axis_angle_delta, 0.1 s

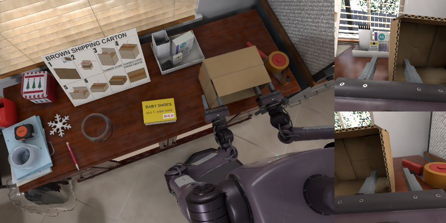R 469 -271 96, 100 4 0, 4 -100 -2, 56. L 468 -4 97, 100 -3 -1, -3 -100 -1, 56. Base. Camera 189 297 1065, 26 -8 -96, -28 -96 0

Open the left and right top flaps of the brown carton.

right position: 0.3 0.0 0.0; rotation: 0.21 -0.30 -0.93 1.5
left position: 0.4 0.0 0.0; rotation: -0.05 -0.27 0.96 1.6
base: 0.0 0.0 0.0
